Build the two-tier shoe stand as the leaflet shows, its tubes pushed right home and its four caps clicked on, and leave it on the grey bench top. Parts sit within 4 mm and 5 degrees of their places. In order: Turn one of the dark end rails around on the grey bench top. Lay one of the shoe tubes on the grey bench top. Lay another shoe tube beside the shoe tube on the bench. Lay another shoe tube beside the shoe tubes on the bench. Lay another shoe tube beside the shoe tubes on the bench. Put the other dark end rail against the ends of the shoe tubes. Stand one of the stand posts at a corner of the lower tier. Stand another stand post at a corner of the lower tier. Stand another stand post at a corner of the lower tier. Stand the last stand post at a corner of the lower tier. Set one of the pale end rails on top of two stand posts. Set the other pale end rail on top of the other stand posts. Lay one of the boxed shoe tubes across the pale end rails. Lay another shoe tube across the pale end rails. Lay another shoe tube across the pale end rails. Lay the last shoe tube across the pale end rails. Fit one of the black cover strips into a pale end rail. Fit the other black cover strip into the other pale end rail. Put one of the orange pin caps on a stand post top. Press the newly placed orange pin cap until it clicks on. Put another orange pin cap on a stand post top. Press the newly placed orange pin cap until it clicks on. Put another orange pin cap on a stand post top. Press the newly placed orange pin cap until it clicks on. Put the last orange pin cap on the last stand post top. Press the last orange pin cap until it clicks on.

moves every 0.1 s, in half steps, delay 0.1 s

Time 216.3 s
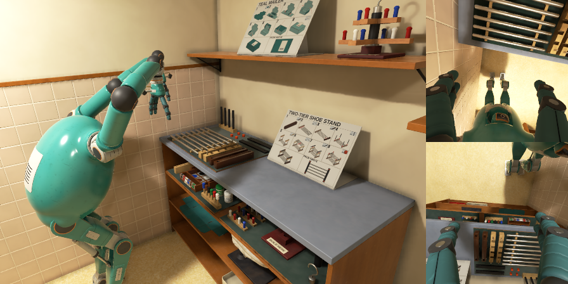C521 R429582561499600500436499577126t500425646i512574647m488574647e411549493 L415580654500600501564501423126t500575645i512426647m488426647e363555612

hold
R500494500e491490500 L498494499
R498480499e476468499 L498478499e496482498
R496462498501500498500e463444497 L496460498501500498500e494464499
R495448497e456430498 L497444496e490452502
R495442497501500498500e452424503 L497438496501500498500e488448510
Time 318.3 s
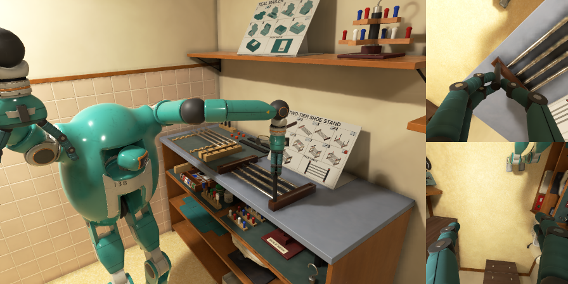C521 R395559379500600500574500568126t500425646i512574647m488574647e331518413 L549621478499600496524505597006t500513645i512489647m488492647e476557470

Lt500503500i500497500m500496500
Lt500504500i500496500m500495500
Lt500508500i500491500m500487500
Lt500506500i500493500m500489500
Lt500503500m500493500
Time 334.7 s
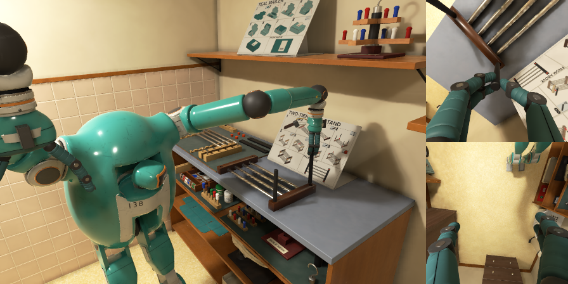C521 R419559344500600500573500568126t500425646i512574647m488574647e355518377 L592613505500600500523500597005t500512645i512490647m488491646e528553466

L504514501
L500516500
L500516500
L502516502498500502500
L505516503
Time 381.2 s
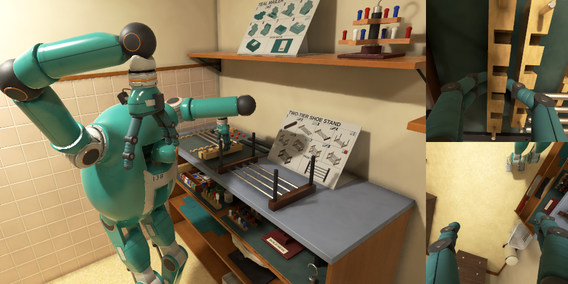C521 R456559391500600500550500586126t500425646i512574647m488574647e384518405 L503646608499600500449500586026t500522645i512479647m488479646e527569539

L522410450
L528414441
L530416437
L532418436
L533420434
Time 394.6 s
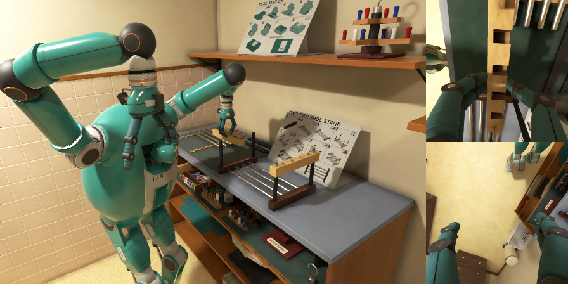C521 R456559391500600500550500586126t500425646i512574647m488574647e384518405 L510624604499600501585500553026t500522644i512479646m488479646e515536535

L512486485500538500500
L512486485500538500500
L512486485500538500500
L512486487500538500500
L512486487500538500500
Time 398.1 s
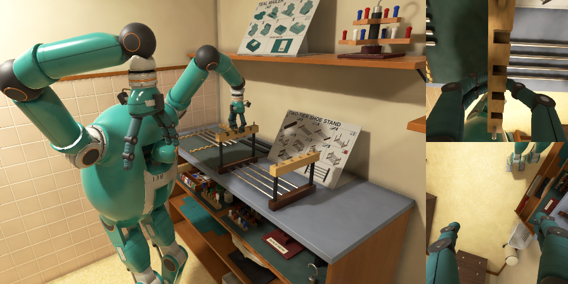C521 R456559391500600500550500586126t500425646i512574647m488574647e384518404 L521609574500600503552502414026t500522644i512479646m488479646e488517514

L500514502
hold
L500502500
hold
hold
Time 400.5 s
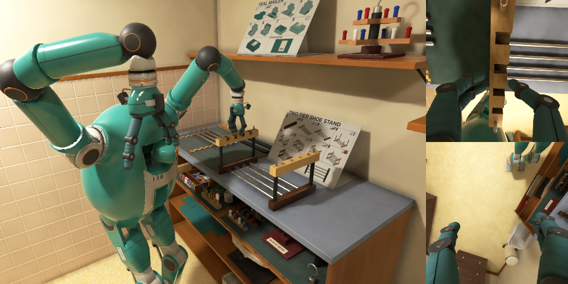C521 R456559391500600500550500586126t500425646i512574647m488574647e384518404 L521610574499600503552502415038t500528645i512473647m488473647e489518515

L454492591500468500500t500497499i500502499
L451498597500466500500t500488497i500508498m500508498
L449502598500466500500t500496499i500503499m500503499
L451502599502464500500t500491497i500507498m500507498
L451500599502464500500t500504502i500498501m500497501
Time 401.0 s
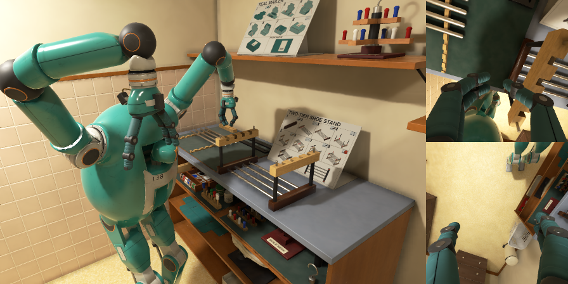C521 R456559391500600500550500586126t500425646i512574647m488574647e384518404 L510607597499600502574502433019t500518644i512481645m488482645e496514531

L451500599500466500500
L451500599500466500500t500506502
L451502599502466500500
L451502597502464500500
L451500597500464500500
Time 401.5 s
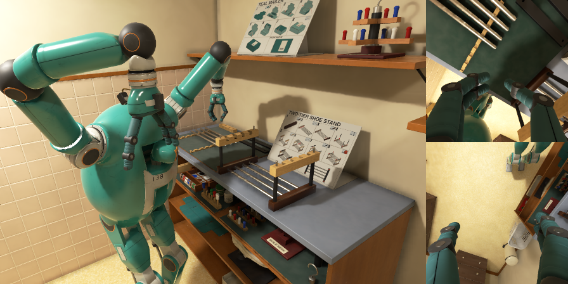C521 R456559391500600500550500586126t500425646i512574647m488574647e384518404 L496607624499600502592502460025t500522645i512480646m488479646e502515556

L451500599500466500500
L451500599502466500500
L451502599502464500500
L451504599500464498500
L451510599500464498500
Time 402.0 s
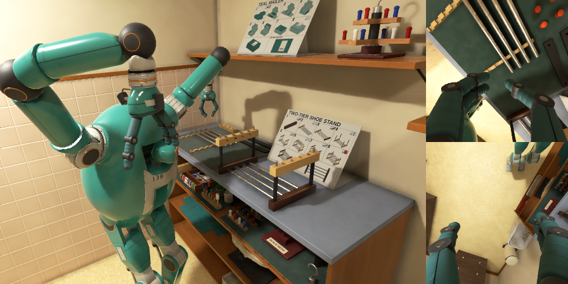C521 R456559391500600500550500586126t500425646i512574647m488574647e384518404 L483607650498600501600502492026t500522645i512480646m488479646e502522582

L452520595500464500500
L454536591502468500500
L457550587502472500500
L462562580500474500500
L464572574500474500500
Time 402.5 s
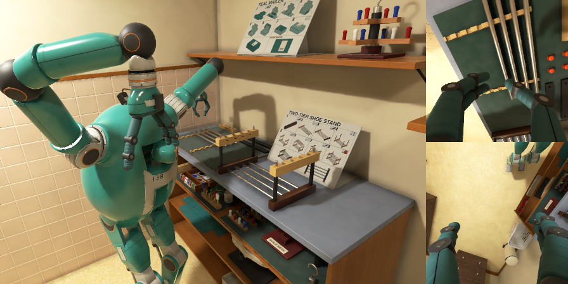C521 R456559391500600500550500586126t500425646i512574647m488574647e384518404 L470614675499600500597501523026t500522645i512480646m488479646e495536607

L465576570502474500500
L465578570502476498500
L465576568502476498500
L468572564502478500500
L475558551502482500500
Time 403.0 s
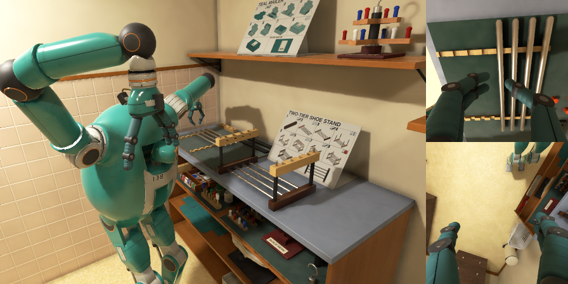C521 R456559391500600500550500586126t500425646i512574647m488574647e384518404 L460634694499600500589501545026t500522645i512480646m488479646e482557625

L483540536502488500500
L492520519502494500500
hold
hold
hold
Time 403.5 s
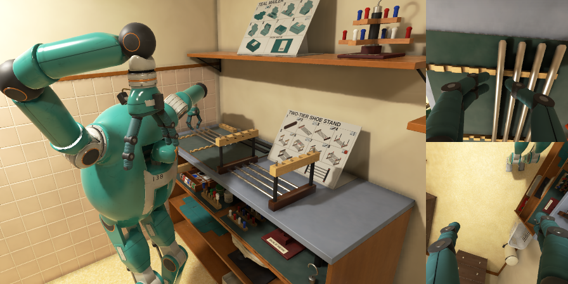C521 R456559391500600500550500586126t500425646i512574647m488574647e384518404 L456644702499600500584501554026t500522645i512480646m488479646e472569631

hold
hold
L515504480
L530508457
L545510433
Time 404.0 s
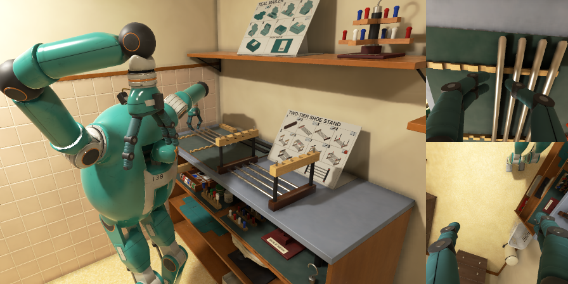C521 R455559391500600500550500586126t500425646i512574647m488574647e384518404 L458644700499600501584500554026t500522645i512480646m488479646e475567630

L555512416
L560514409498502500500e554430453
L555518414498502502500
L543526435
L530532457
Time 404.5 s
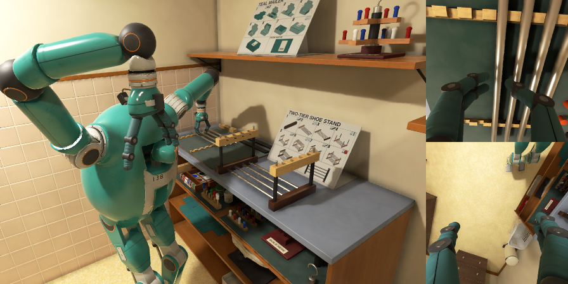C521 R456559391500600500550500586126t500425646i512574647m488574647e384518404 L472648678499600501585501553026t500522645i512480646m488479646e489550619

L513538479
L503538494
L500526500
hold
Lt500502501
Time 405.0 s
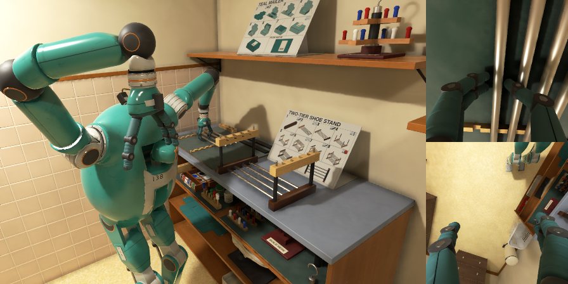C521 R455559391500600500550500587126t500425646i512574647m488574647e384518404 L475656675499600501585501553024t500521645i512480646m488479646e489549619

hold
Lt500498501i500503500m500504500
L500500500t500497500i500504500
L500494500t500496500i500504500
Lt500495500i500504500m500504500
Li500504500m500504500
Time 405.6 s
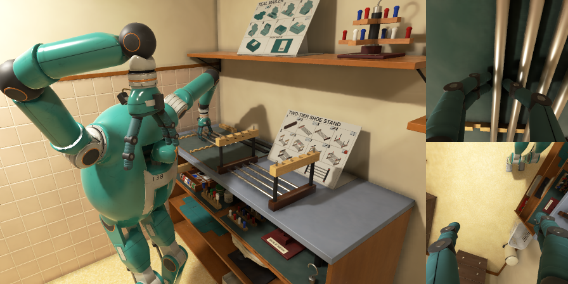C521 R456559391500600500550500586126t500425646i512574647m488574647e384518404 L475655675499600500585501553018t500517645i512483646m488482646e490549618

Lt500496500i500504500m500504500
Lt500501500i500505500m500504500
L500494500t500499500i500501500m500501500
L500474500t500494497i500504498m500504498
L503452494t500487495i500507497m500506497e519478476
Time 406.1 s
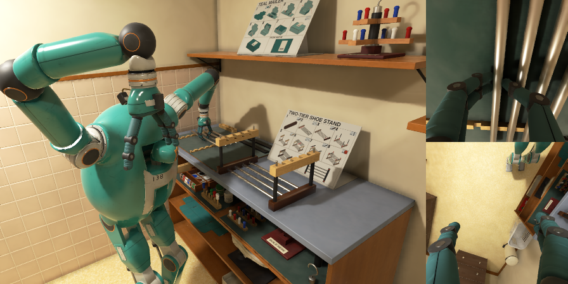C521 R456559391500600500550500586126t500425646i512574647m488574647e384518404 L475654674499600500585501553014t500517646i512486647m488485647e490549618

L509434473t500485493i500510496m500509496e532460458
L519424448t500486494
L525420433
L525422429m500510497
L527424429
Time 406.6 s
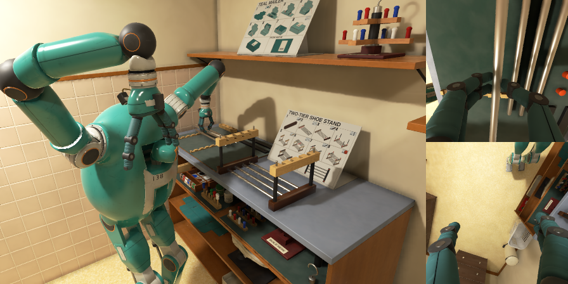C521 R456559391500600500550500586126t500425646i512574647m488574647e384518405 L479636663499600501585501553011t500514645i512486646m488486646e497537606

L527424429
L527426429
L525428427
L528434421
L531444413
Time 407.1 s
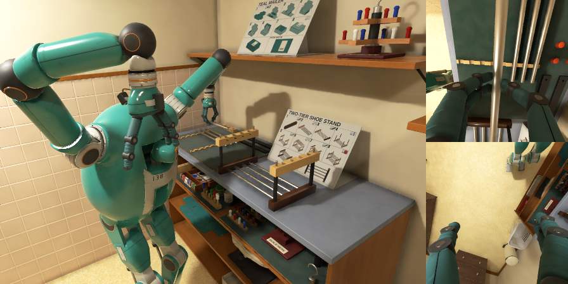C521 R456559391500600500550500586126t500425646i512574647m488574647e384518405 L486616644499600501585501553011t500514645i512486646m488486646e504523582

L534458408
L536472404
L537484402
L537494400498500498500
L537498400
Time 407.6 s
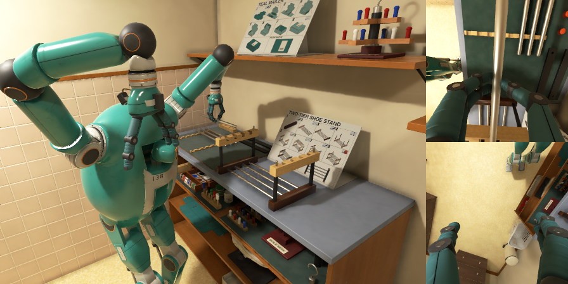C521 R456559391500600500550500586126t500425646i512574647m488574647e384518405 L496608618499600501585501553011t500514645i512486646m488486646e505518553

L537498400
L537498400
L537500400
L537500400500500500500
L537498400
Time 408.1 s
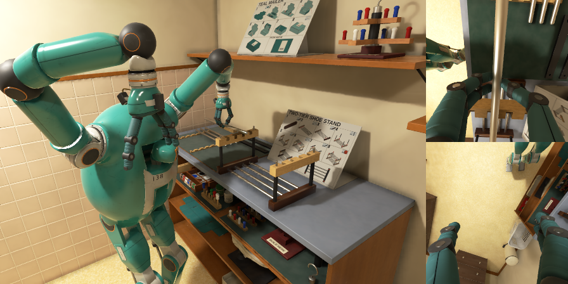C521 R456559391500600500550500586126t500425646i512574647m488574647e384518405 L506608591499600501585500553011t500514645i512486646m488486646e500521524

L537498400
L537500400
L537500400t500488495i500511495m500510496e445532426
L537498400e444532436
L537498400e445534443
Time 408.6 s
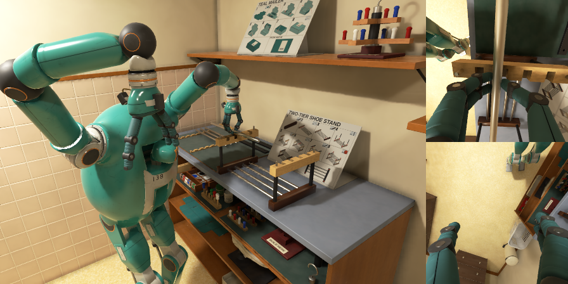C521 R456559391500600500550500587126t500425646i512574647m488574647e384518405 L516608564499600501585500553011t500514645i512486646m488486646e487531499

L537498400e448534451
L537500400e453538456
L539498400e458534464
L536498404e465528473
L534500410e471524478
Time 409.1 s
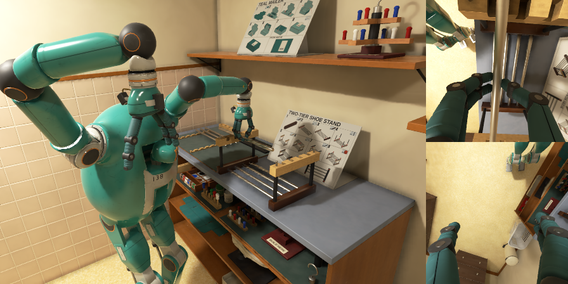C521 R456559391500600500550500586126t500425646i512574647m488574647e384518405 L526608537499600501585500553010t500514645i512486646m488486646e473541486

L527500427e480518485
L519500448
L509498473
L503500492
hold
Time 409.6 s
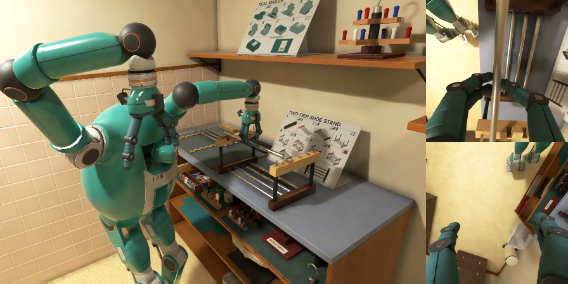C521 R456559391500600500550500586126t500425646i512574647m488574647e384518405 L532608522500600501585500553010t500514645i512486646m488486646e468546482

hold
hold
L504510499502500500500
L506522497504500502500
L504522497504500502500
L502516498
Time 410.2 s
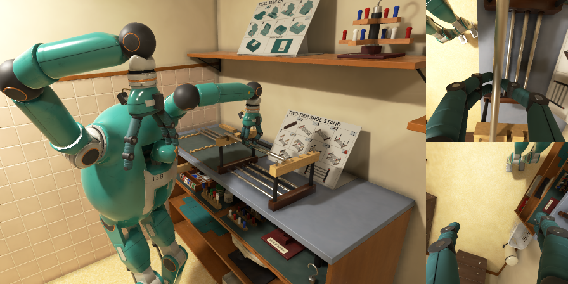C521 R456559391500600500550500586126t500425646i512574647m488574647e384518405 L533611522499600502585500553010t500514645i512486646m488486646e469547481

L500514500
L498516502
L498518502
L500518500
hold
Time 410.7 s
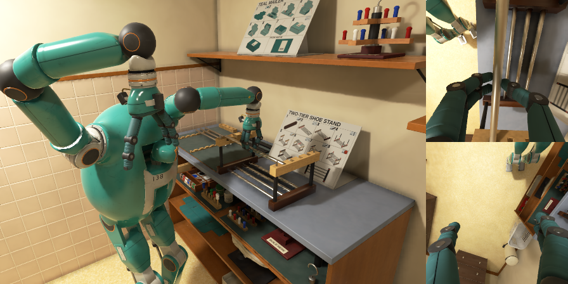C521 R456559391500600500550500586126t500425646i512574647m488574647e384518405 L532615522499600503585500553010t500514645i512486646m488486646e470550481

L500504500
L500500500
hold
Lt500491497i500508497m500507497
Lt500497499i500503499m500503499
Lt500501500i500499500m500499500
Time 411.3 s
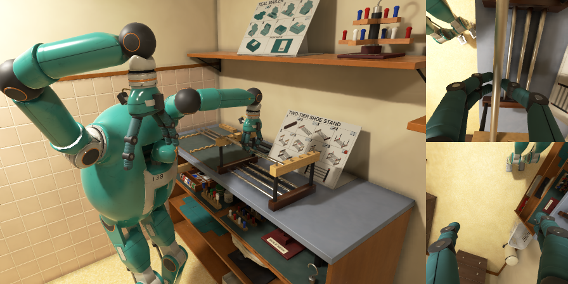C521 R456559391500600500550500586126t500425646i512574647m488574647e384518405 L533616522499600503585500553011t500514645i512486646m488486646e470551481

Lt500502500i500498500m500498500
Lt500503500i500497500m500496500
Lt500503500i500496500m500496500
Lt500503500
Lt500503500i500497500
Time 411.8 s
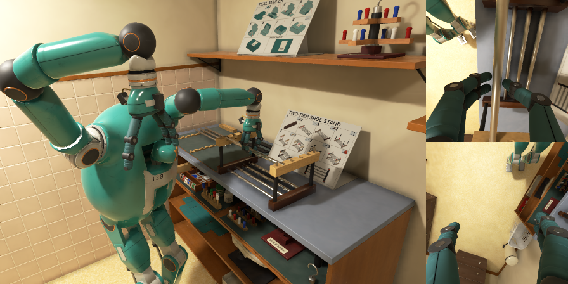C521 R456559391500600500550500586126t500425646i512574647m488574647e384518405 L533616522499600503585500553019t500518645i512483646m488482646e470550481

Li500498500m500498500
Lt500502500
L500496500
L500476502
L499456506500496500500t500501500i500499500m500499500
L495458520500486500500
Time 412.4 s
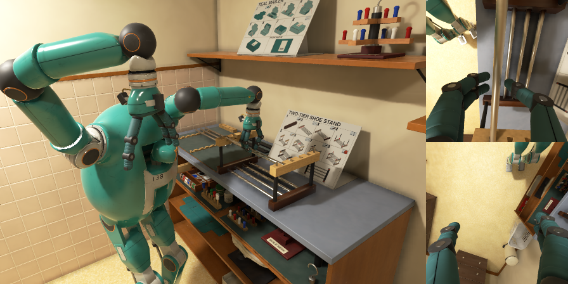C521 R456559391500600500550500586126t500425646i512574647m488574647e384518404 L533612522499600503585500553024t500521645i512480646m488480646e470550481

L489472537500474500500
L488484549500466500500e515482512
L487490553502462500500e519486512
L487492555502462500500e523488513
L485494557502462502500
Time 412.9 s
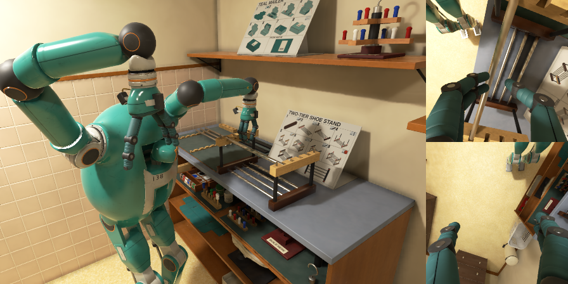C521 R456559391500600500550500587126t500425646i512574647m488574647e384518405 L530606533498600503567499574026t500522645i512479646m488479646e472545484

L487492555500462500500
L487492555500462500500
L487494555502464500500
L487496555502464500500
L487496555502462500500
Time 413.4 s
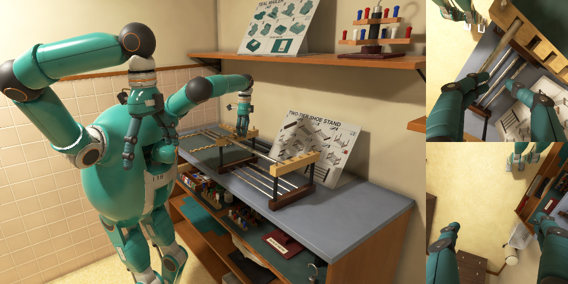C521 R456559391500600500550500587126t500425646i512574647m488574647e384518404 L526604548497600502538499592026t500522645i512479646m488479646e480542488

L485496555502462500500
L485498555502462500500e533490526
L487498555500462500500
L487498555500464500500
L487500555502464500500
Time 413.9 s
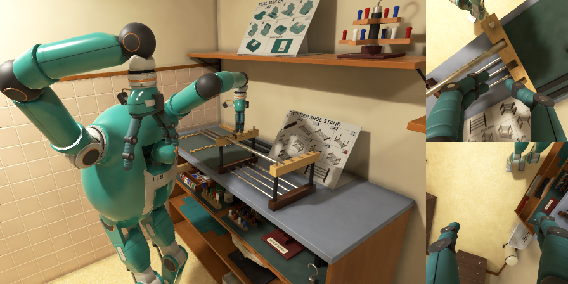C521 R456559391500600500550500586126t500425646i512574647m488574647e384518404 L522604563497600502503498600026t500522645i512479646m488479646e489540494

L487500555502462500500
L487500555502462500500
L487500555500462500500
L487500555500464500500
L487500557502464500500e535496543
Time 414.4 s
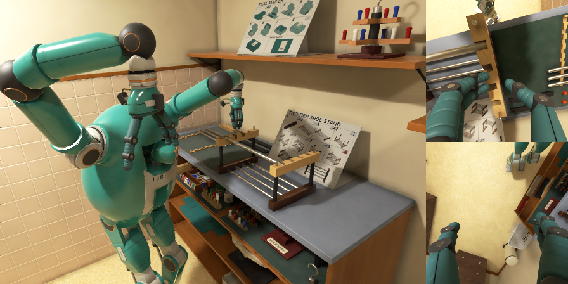C521 R456559391500600500550500586126t500425646i512574647m488574647e384518404 L518603578496600501469498595026t500522645i512479646m488479646e500540504

L487500555502462500500
L487500555502462498500
L487502555502462498500
L487500555502462500500
L487500555500464500500
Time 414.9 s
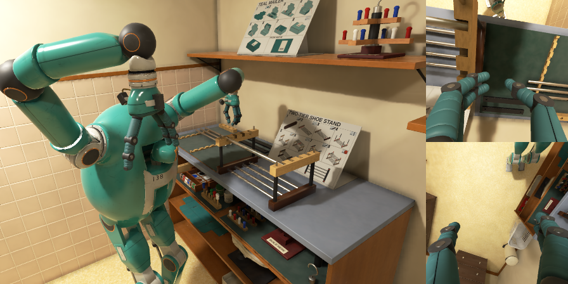C521 R456559391500600500550500586126t500425646i512574647m488574647e384518404 L515604593496600501438497578026t500522645i512479646m488479646e509540516

L485500557500464500500
L485500555500462500500
L487502553502462500500
L487504553502462498500e519504553
L487508553502462498500
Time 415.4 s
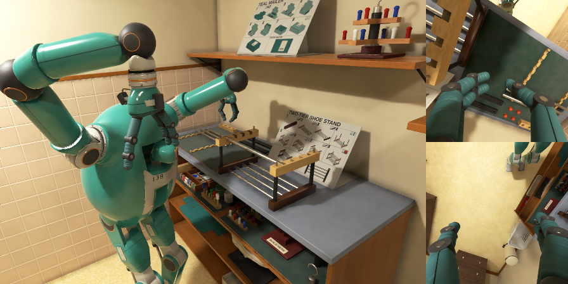C521 R456559391500600500550500586126t500425646i512574647m488574647e384518404 L511604607496600501415496552026t500522645i512479646m488479646e517542531

L487510551500464500500
L487516551500464500500
L487522551502462498500
L487532557502462498500
L486542561500462500500
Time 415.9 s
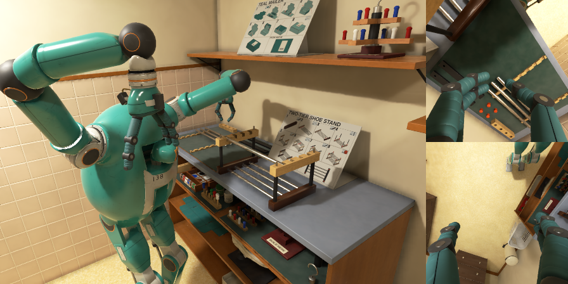C521 R456559391500600500550500586126t500425646i512574647m488574647e384518404 L507608621497600500402497520026t500522645i512479646m488479646e522545546

L484552560500462500500
L484560559502464498500
L487564557502464498500
L487566555502462500500
L487566555502462500500
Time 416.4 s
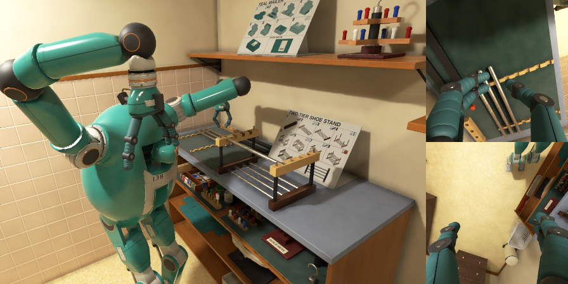C521 R456559391500600500550500586126t500425646i512574647m488574647e384518404 L503623637498600500401498485026t500522645i512479646m488479646e525553564

L487566555502464498500
L485564553500464498500
L488560549500466498500
L491548539502472500500
L492534527502480500500
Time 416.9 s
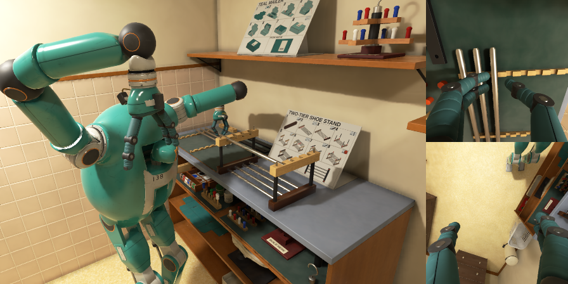C521 R456559391500600500550500587126t500425646i512574647m488574647e384518404 L500640651499600499411498454026t500522645i512479646m488479646e523561581

L496518514
hold
L500500500
hold
L498500504
L490502517
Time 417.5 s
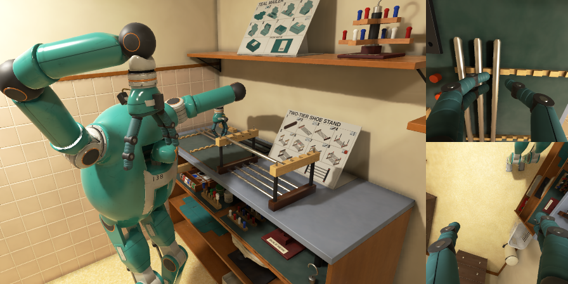C521 R456559391500600500550500586126t500425646i512574647m488574647e384518404 L499644654498600500415499448026t500522645i512479646m488479646e522564585

L480506534500498500500
L467510552
L457512567
L454514575
L454514577
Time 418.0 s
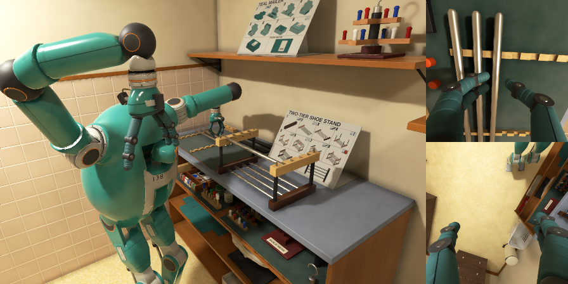C521 R456559391500600500550500586126t500425646i512574647m488574647e384518404 L493645664498600500415499447026t500522645i512479646m488479646e516565597

L457514571
L462516560
L475524541e447486550
L487532521e455478537
L497536506e467482524
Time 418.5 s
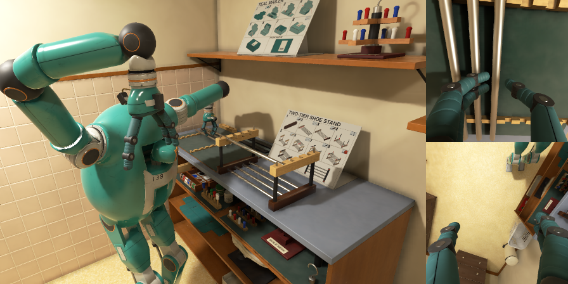C521 R456559391500600500550500586126t500425646i512574647m488574647e384518404 L482650681498600500415499447026t500522645i512479646m488479646e501564614

L500532502e476490517
L500520500
L504514499500500500500
Li500498501m500498501
L504512499
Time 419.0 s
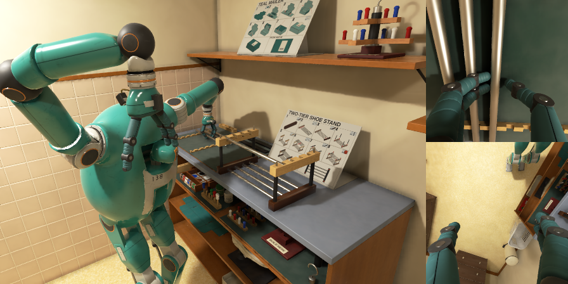C521 R455559390500600500550500586126t500425646i512574647m488574647e384518405 L481655682500600502415501448024t500522645i512481646m488481646e496561618

L502510498i500497501
L502502498i500496502m500496502
L502492498
L502492498i500496501
L502492498
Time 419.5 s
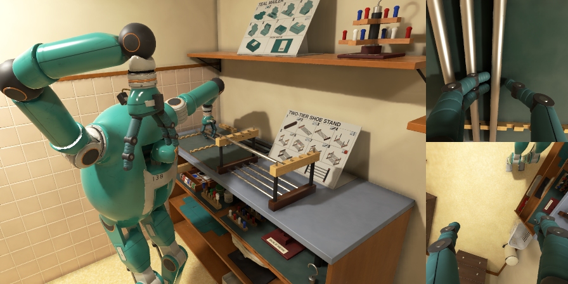C521 R456559391500600500550500587126t500425646i512574647m488574647e384518405 L481654683500600501415500448026t500522645i512479647m488479647e497561617

L500476498i500499500m500499500e503490494
L500458500i500501499m500501499
L500454500
L500458500
L500474500
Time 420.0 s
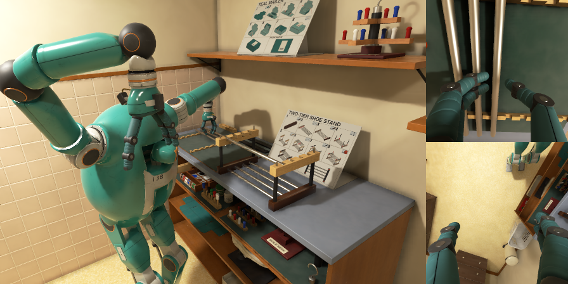C521 R456559391500600500550500586126t500425646i512574647m488574647e384518404 L482647682499600501415499447026t500522645i512478647m488479647e499559615

hold
hold
hold
L513500479
L526500457
